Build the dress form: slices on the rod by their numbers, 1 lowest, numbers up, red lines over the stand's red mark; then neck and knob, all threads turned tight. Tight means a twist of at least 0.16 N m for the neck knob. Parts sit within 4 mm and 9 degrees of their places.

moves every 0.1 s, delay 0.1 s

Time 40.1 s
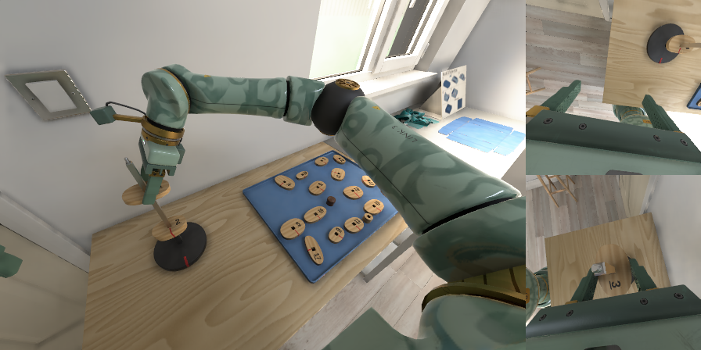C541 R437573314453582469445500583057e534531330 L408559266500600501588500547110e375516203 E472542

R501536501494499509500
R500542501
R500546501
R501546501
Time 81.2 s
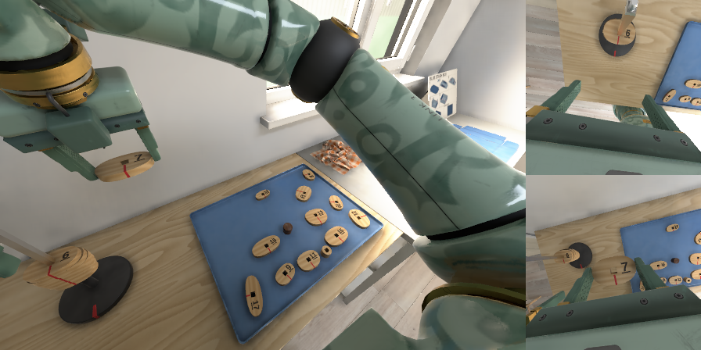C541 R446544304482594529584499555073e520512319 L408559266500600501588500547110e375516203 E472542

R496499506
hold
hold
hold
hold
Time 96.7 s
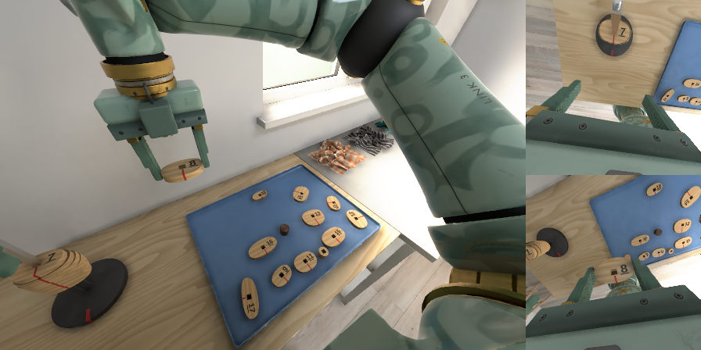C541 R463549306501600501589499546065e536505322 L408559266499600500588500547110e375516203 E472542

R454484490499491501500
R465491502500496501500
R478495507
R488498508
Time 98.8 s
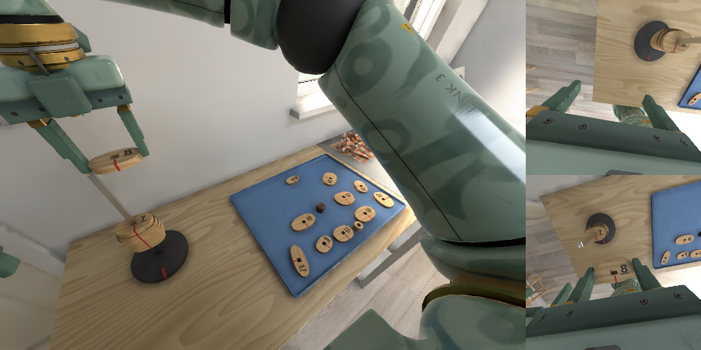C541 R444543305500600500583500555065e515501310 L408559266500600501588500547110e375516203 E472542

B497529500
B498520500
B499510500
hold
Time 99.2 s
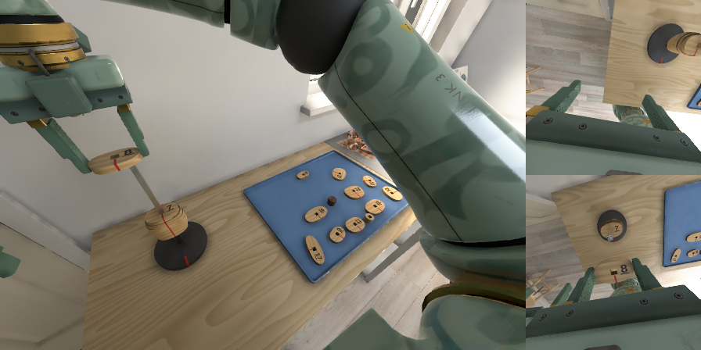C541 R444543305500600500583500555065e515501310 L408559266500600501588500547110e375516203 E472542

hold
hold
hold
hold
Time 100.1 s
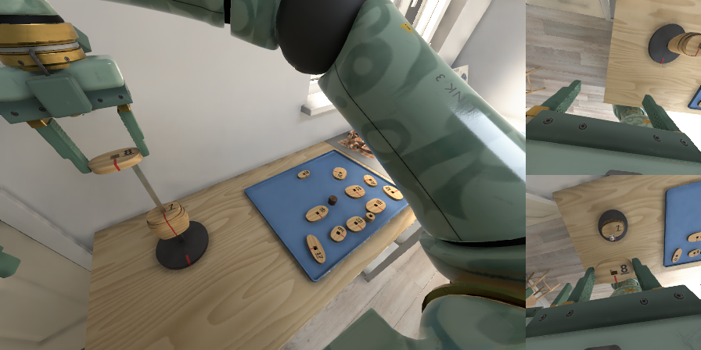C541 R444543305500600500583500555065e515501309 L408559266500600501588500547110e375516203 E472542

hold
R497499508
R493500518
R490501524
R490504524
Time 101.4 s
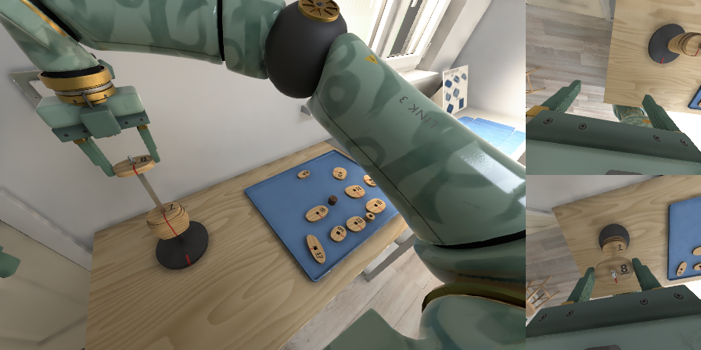C541 R439556316497600505584500555065e512509312 L408559266500600501588500547110e375516203 E472542

R501515501515500510500
R500515500515500510500
R500516500514500509500
R500517500514500509500
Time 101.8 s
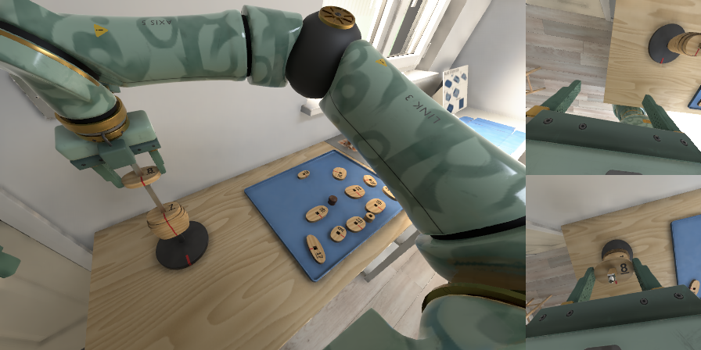C541 R439563316483595526584500555066e518510317 L408559266500600501588500547110e375516203 E472542

R500518500514500509500
R500520500514500509500
R501523501514500508500
R500526500513500508500
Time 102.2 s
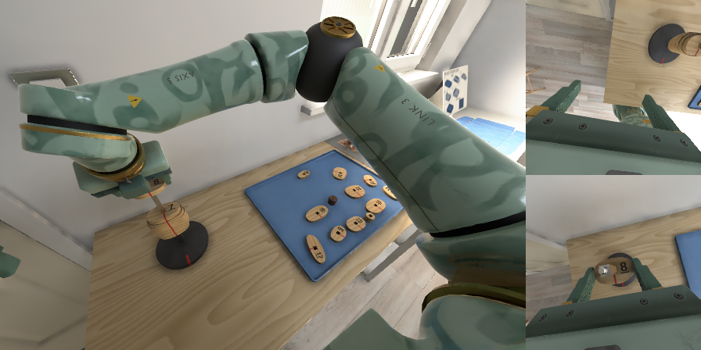C541 R439571316471585544584500555066e521512320 L408559266500600501588500547110e375516203 E472542

R500528499510500507500
R500529499507500505500
R501526500504500502500
R501520500502500501510
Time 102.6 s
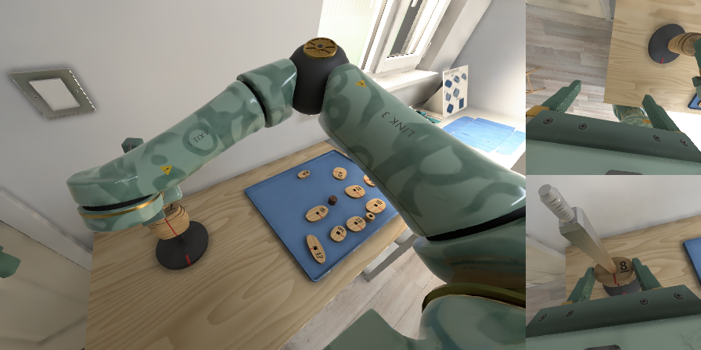C541 R439583316464575555584500555065e518517320 L408559266500600501588500547110e375516203 E472542

R500511499
hold
hold
R501499500
hold
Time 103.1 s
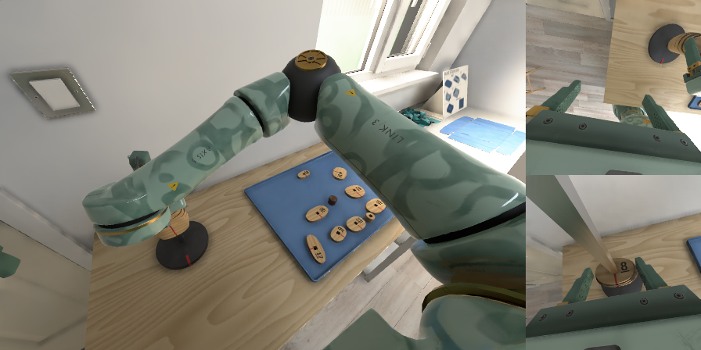C541 R439587316463574556584500555075e517520321 L408559266500600501588500547110e375516203 E472542

hold
hold
R506493491
R514487482499499499500
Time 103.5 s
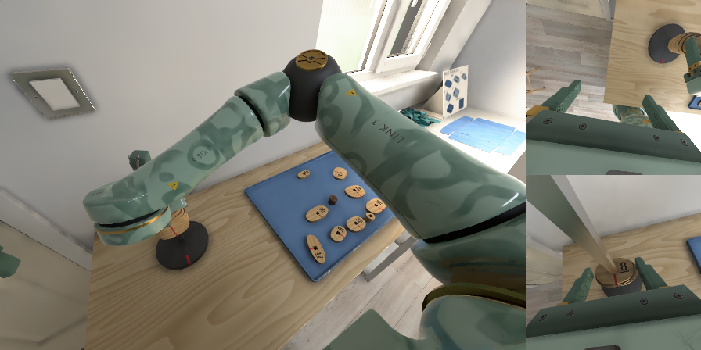C541 R439587316463575556584500555075e517520321 L408559266500600501588500547110e375516203 E472542

R527483475493496495500
R540484474486492490472
R550491487482487486500
R556500502481483483500
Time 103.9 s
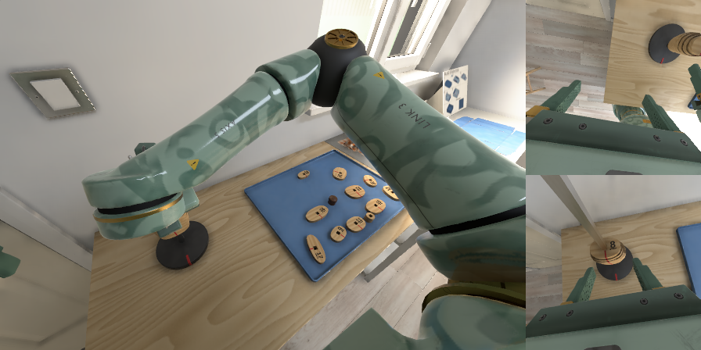C541 R452580306467584543579500562052e525515323 L408559266500600501588500547110e375516203 E472542

R557507511481480481500
R555510513482478479500
R556512515484475478500
R560513516487471479500
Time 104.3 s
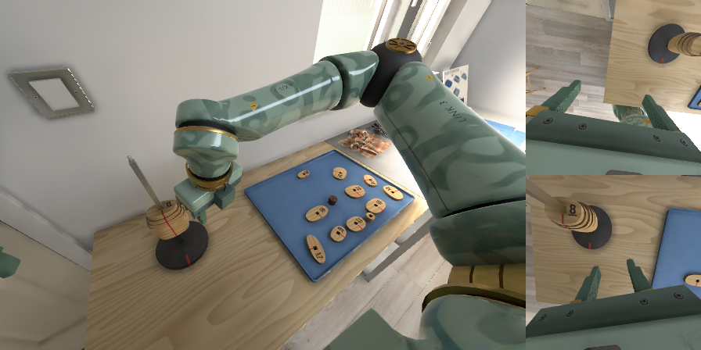C541 R475583311484598512557499582047e548518330 L408559266500600501588500547110e375516202 E472542

R564516516492468485500
R566518515497466491500
R567520513499465496500
R566521511500464498500
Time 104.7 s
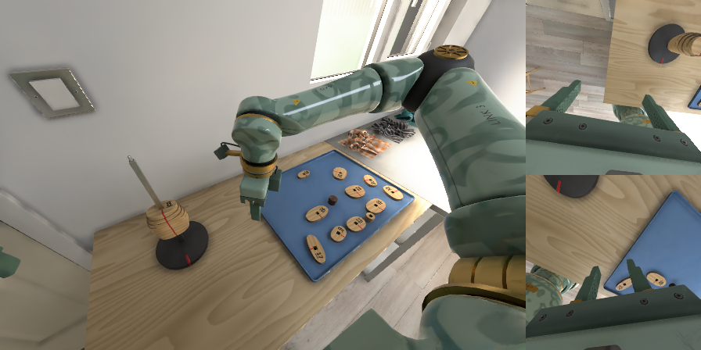C541 R501590317499600500514500599047e568520330 L408559266500600501588500547110e375516202 E472542

R566523509500465499500
R566524506500466498500
R566526503500468498500
R564527502500470499500e560537457
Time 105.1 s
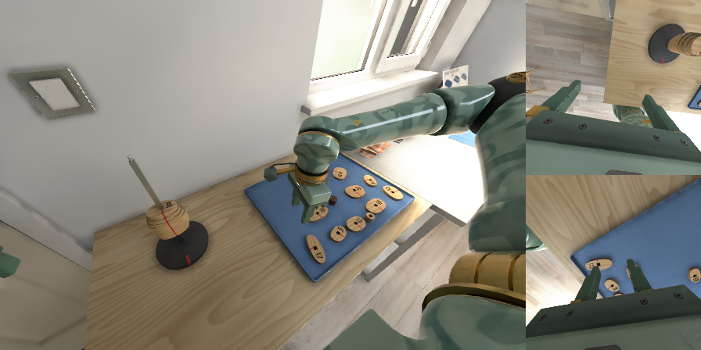C541 R528600321499600500465500594047e596527321 L408559266500600501588500547110e375516202 E472542

R562530501500474499500e554541452
R559531500500478498500
R546528500500483498500
R533523500500489498500
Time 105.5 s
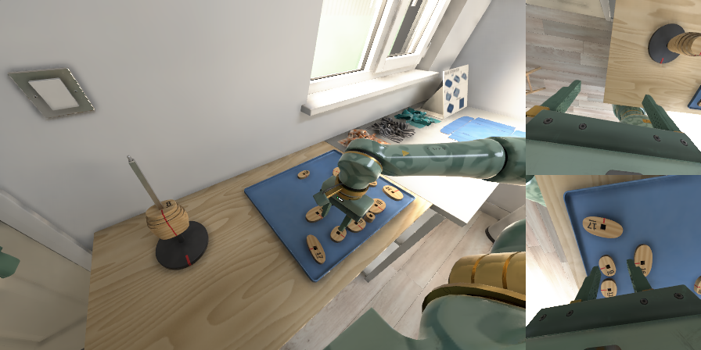C541 R552612321499600500435500576047e618542302 L408558266500600501588500547110e375516202 E472542

R521516500500494499500
R512510500
R505505500e501498500
hold
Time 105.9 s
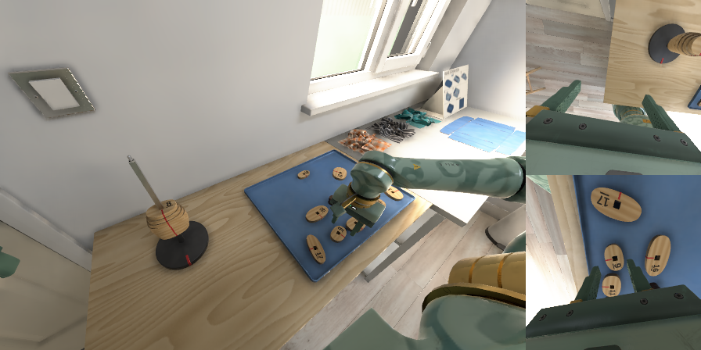C541 R559618322499600500429500570047e624546293 L408558266500600501588500547110e375516203 E472542

hold
hold
hold
R499508500
R497517500
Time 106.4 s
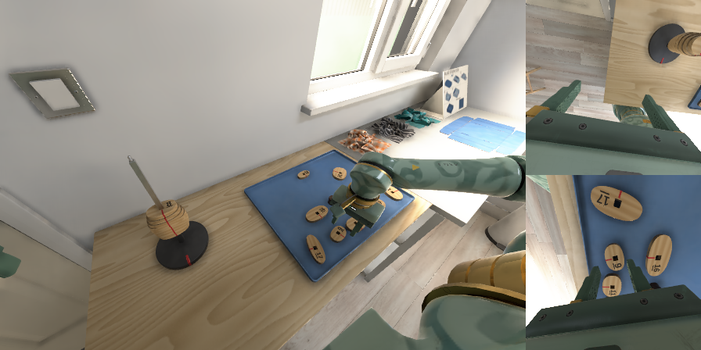C541 R559618322500600500429500570047e624545293 L408559266500600501588500547110e375516203 E472542

R498521500
R499520500500501500500
R500516499
R500511499501500500500
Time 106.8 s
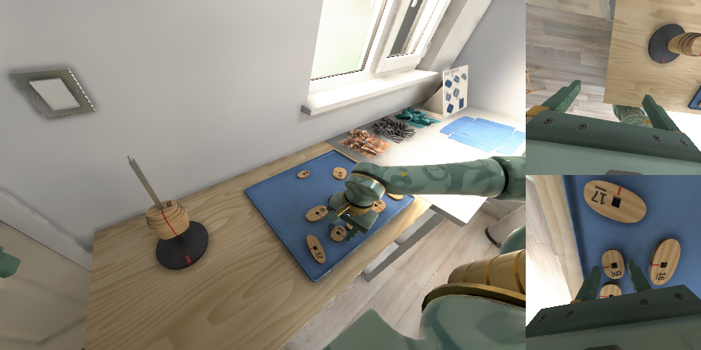C541 R559626322500600499429500571047e621545297 L408559266500600501588500547110e375516203 E472542

R500506500
R500502500
hold
R500499499500500500489
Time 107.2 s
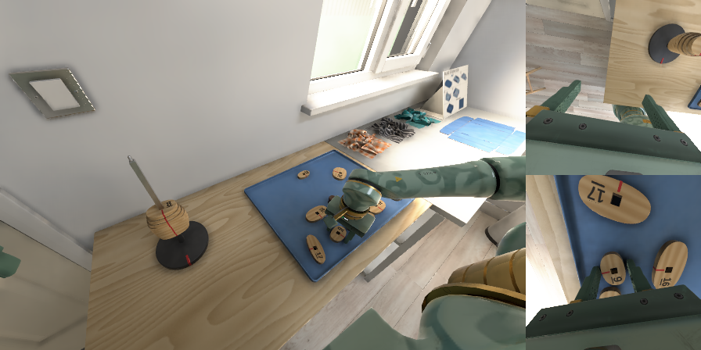C541 R559629322500600500429500571047e621545298 L408559266500600501588500547110e375516203 E472542

hold
hold
hold
hold
hold
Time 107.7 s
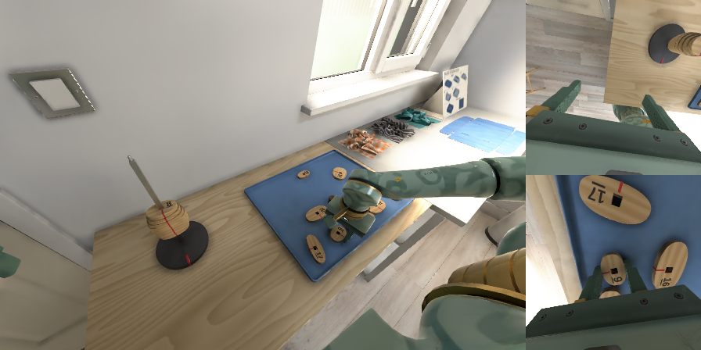C541 R558629322500600500429500571038e621545298 L408559266500600501588500547110e375516203 E472542

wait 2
R500488500
R499475500
R492460504500501500500
R484451508
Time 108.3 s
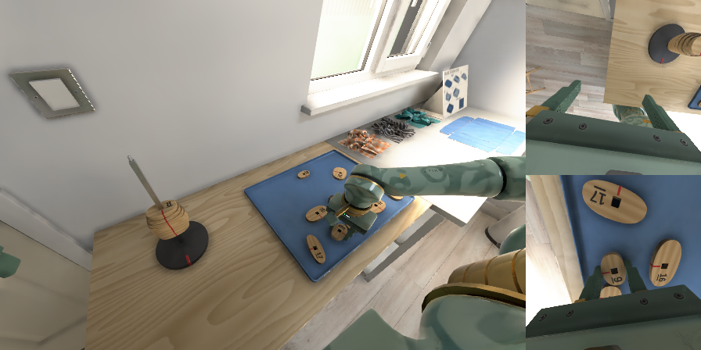C541 R558624322500600500429500571039e622545297 L408559266500600501588500547110e375516203 E472542

R473446514499502500500
R465447517499502500500
R459449519500503500500
R455452518500503500500
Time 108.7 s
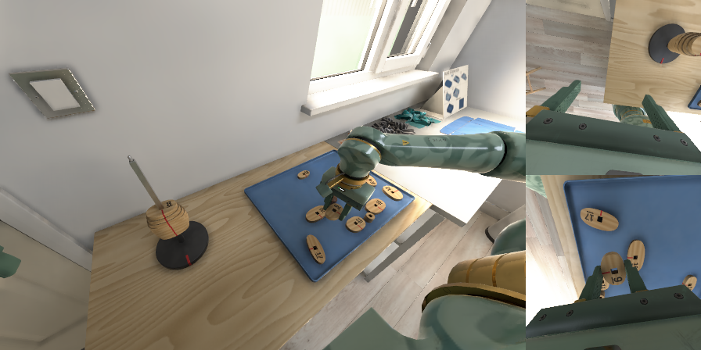C541 R549604327500600500431500572039e617540304 L408559266500600501588500547110e375516203 E472542

R453454517500503500500
R450455516500503501500
R449458513500503501500
R447459510500503501500
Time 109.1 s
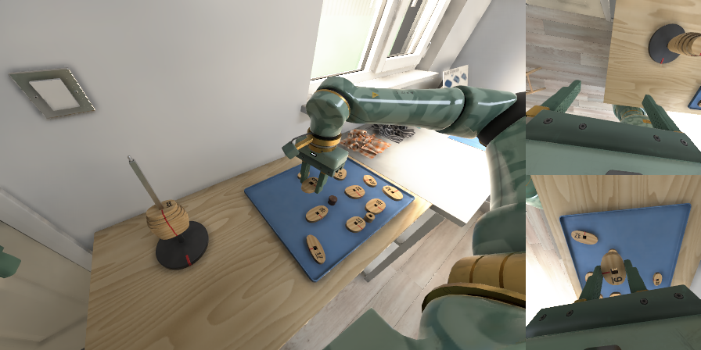C541 R529584335500600500434500575039e600530319 L408559266499600501588500547110e375516203 E472542

R446461506500504500500
R445462503500504500500
R444464499500503501500
R443465496501503501500
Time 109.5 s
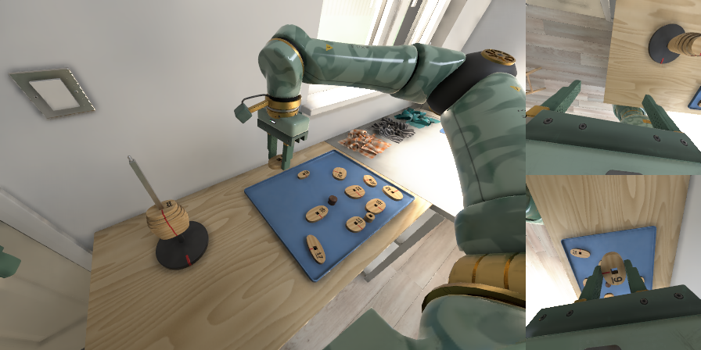C541 R507568338501600499439501579039e578520327 L408559266499600501588500547110e375516203 E472542

R443467492501503501500
R442469488500503501500
R442472484500503501500
R442475482
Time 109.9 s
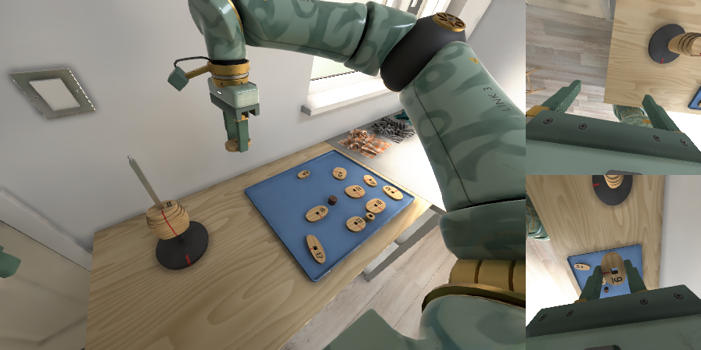C541 R483554335500600499442501582039e554510327 L408559266499600501588500547110e375516203 E472542

R444479479501502501500
R448483478501502501500
R458489480
R469494484
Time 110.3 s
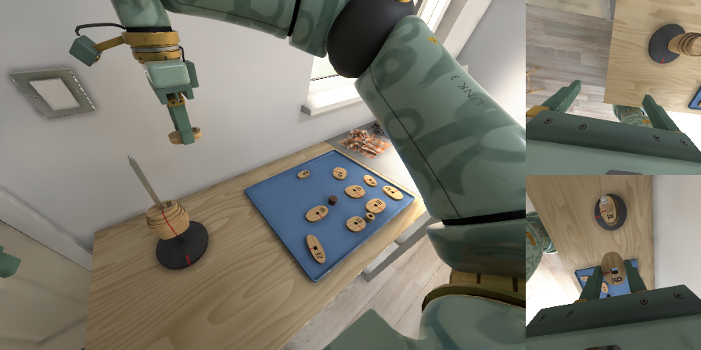C541 R459545327501600499445501583039e530504320 L408559266499600501588500547110e375516203 E472542

R481497490
R489499494
hold
hold
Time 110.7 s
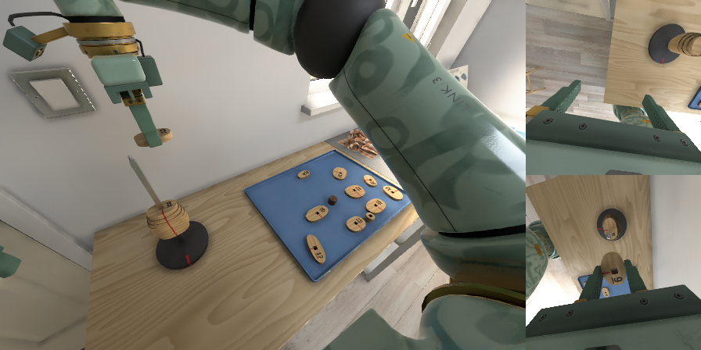C541 R449543321500600500445501584039e520504314 L408559266500600501588500547110e375516203 E472542

hold
hold
hold
R491499494
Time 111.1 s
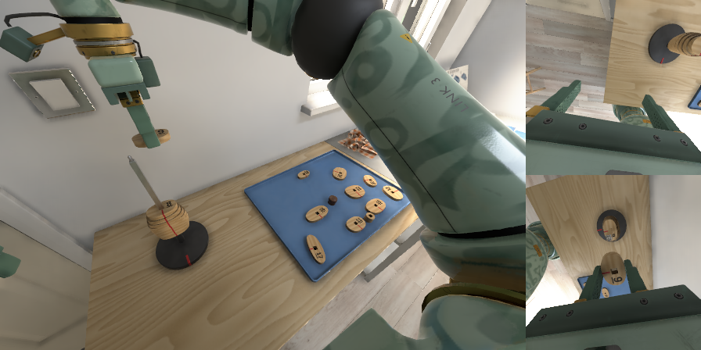C541 R449544321500600500445500584039e520504314 L408559266500600501588500547110e375516203 E472542

R482500488
R477503485
R478506486
R486511491
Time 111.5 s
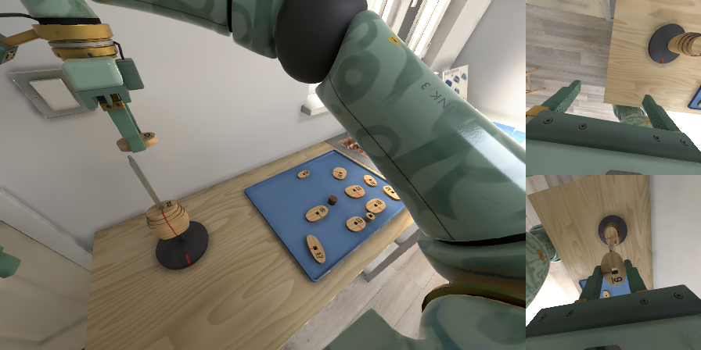C541 R443544318500600500445500584039e514504311 L408559266500600501588500547110e375516203 E472542

R494515496
R500518499
R501518500
R500519499498500504500
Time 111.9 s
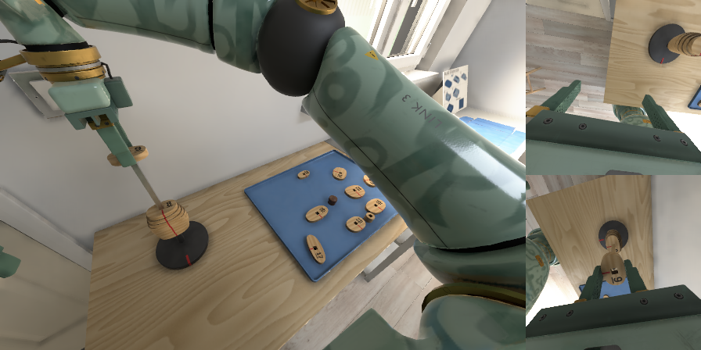C541 R439550315500600500445500584039e510508310 L408559266500600501588500547110e375516203 E472542

R500520500495500508500
R500519500492500512500
R500518500491500514500
R500518500490500515500
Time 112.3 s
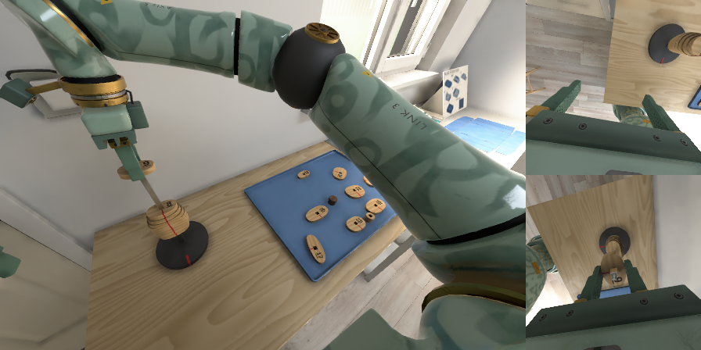C541 R439558315490599493445500583039e516515318 L408559266500600501588500547110e375516203 E472542

R500518500490500516500
R500518499490500515500
R500519499490500515500e522542515
R500522499490499515500
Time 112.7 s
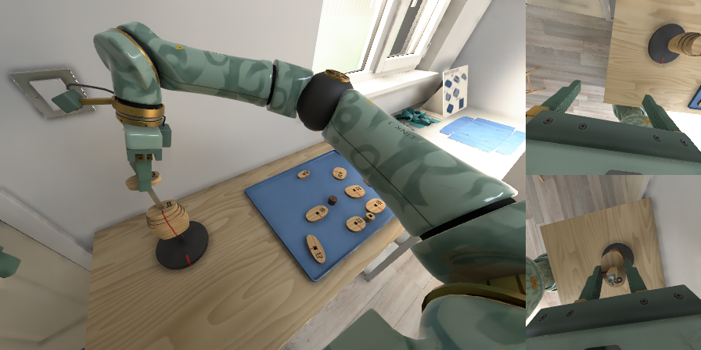C541 R439565315468593479445500584039e527529328 L408559266500600501588500547110e375516203 E472542

R500526500490500515500
R500529499491500514500
R500530499492500512500
R500526499495500508500
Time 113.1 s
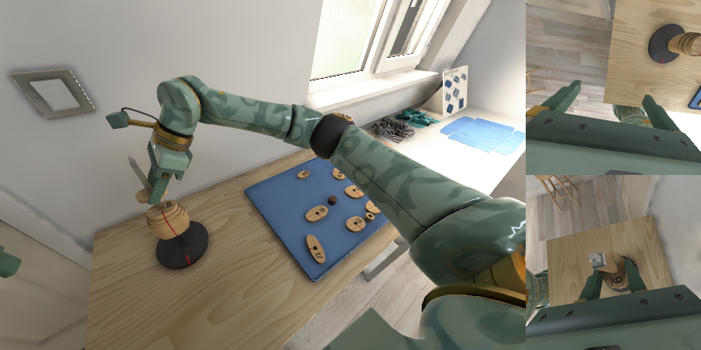C541 R438576314450580467445500584039e537548331 L408559266500600501588500547110e375516203 E472542

R501521499498500503512
R501512500
hold
R500500500
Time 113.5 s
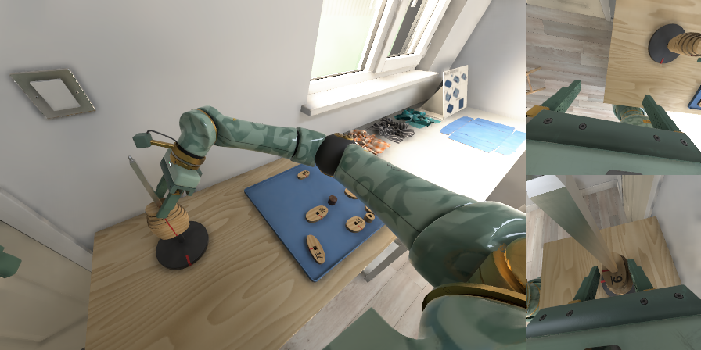C541 R439585314444574463445500584051e540557331 L408559266500600501588500547110e375516203 E472542

hold
hold
R508493505
R518487511
R531480519
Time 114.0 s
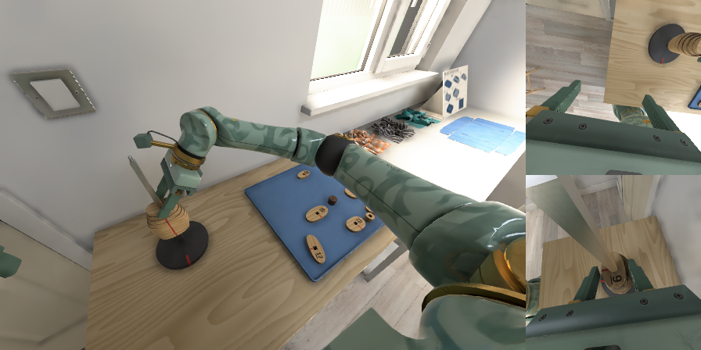C541 R440584315444574463445500584051e541557331 L408559266500600501588500547110e375516203 E472542

R541478524
R549479528
R554482529501500498500
R557487530505503491500
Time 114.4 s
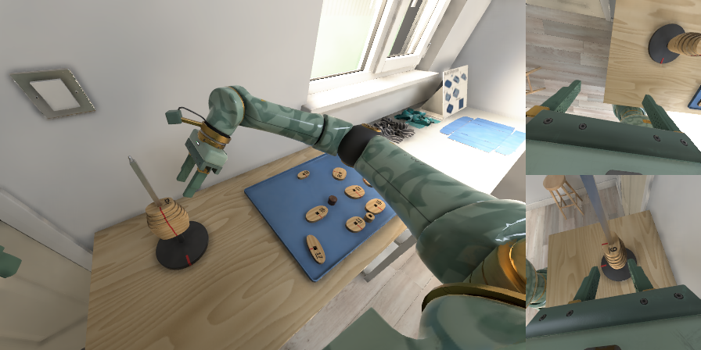C541 R455576325444574464445500584051e555552333 L408559266500600501588500547110e375516203 E472542

R558491529509507484500
R556494526510512479500
R554497524511515477500
R553500523510517475500
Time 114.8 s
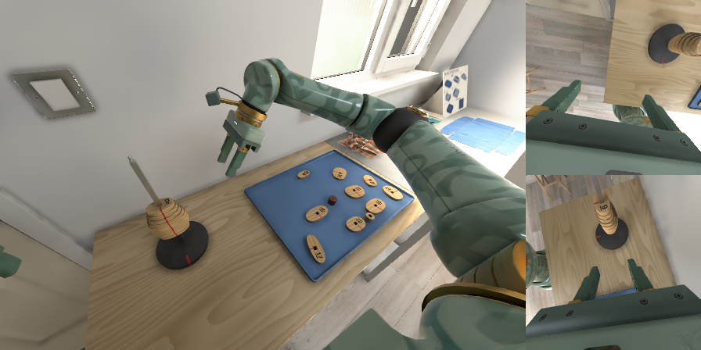C541 R478572337456587477454500589051e571542332 L408559266500600501588500547110e375516203 E472542

R553502522508519475500
R555505522506522475500
R558507522504524477500
R560509522502526484500
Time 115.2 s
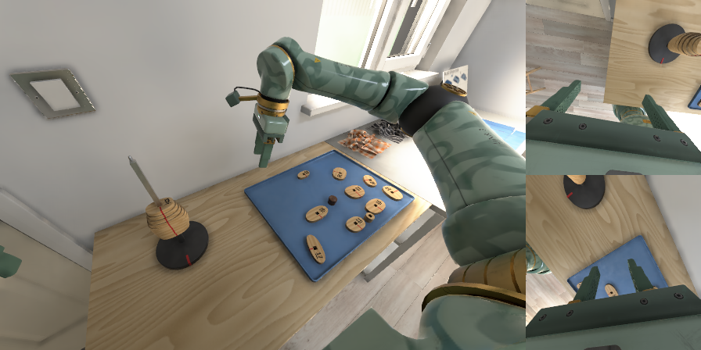C541 R501573346485599496479501598051e578532330 L408559266500600501588500547110e375516203 E472542

R561511522501528491500
R562514521500530496500
R562516521500531499500
R562517520500531499500
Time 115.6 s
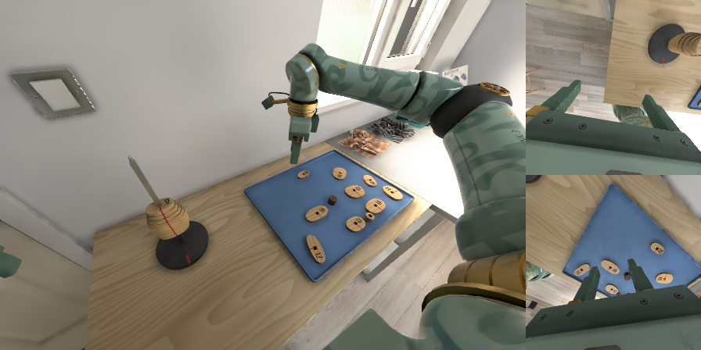C541 R525578356499600500519500598051e591532325 L408559266500600501588500547110e375516203 E472542

R561518520500531499500
R560520519500531499500
R560522518500530499500
R559523518500529499500
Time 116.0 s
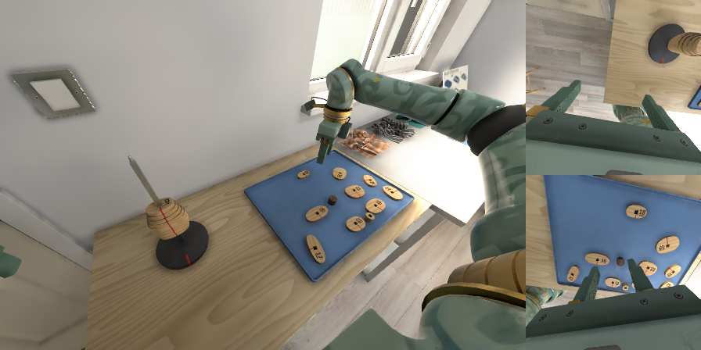C541 R551586364499600499560501580051e604537316 L408559266500600501588500547110e375516203 E472542

R558524517501529500500
R558525517501528500500
R557527517500526499500
R557529517500524499500
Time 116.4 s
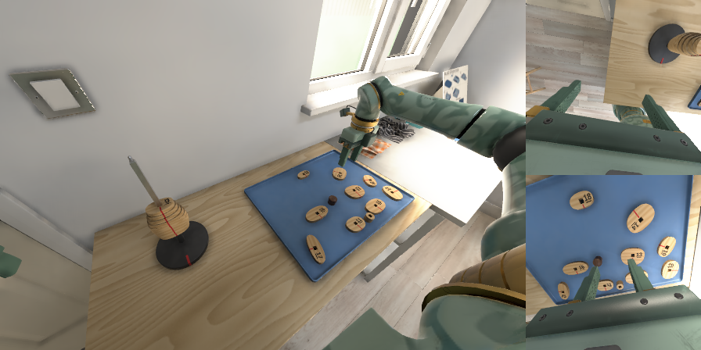C541 R575596372499600500588501548051e612541310 L408559266500600501588500547110e375516203 E472542

R555530516501523499500
R552530515501520499500
R547530514501517500500
R537526512501512500500
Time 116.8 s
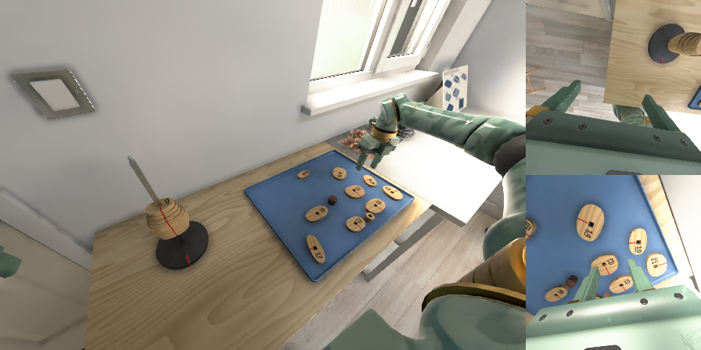C541 R598608379500600499599500517051e612544309 L408559266500600501588500547110e374516203 E472542

R527520509501508499500
R516512506
R508507504
R503503502
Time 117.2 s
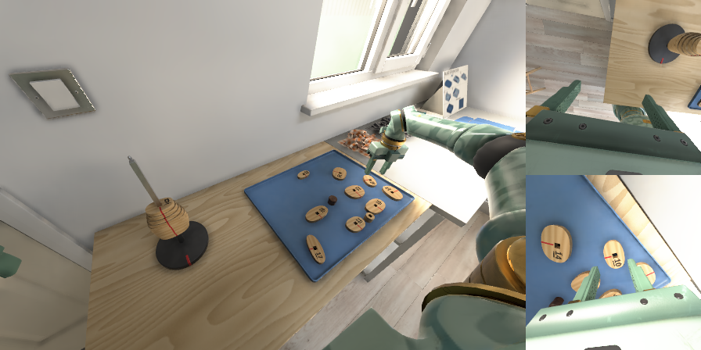C541 R610617383500600500600500504051e609547312 L408559266500600501588500547110e375516203 E472542

hold
hold
hold
hold
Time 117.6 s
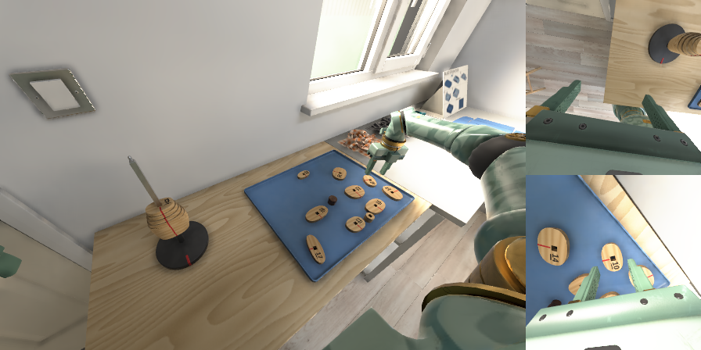C541 R611618384500600500600500504051e608548313 L408559266500600501588500547110e375516203 E472542

hold
hold
hold
R499500500500501500500
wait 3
R500508500
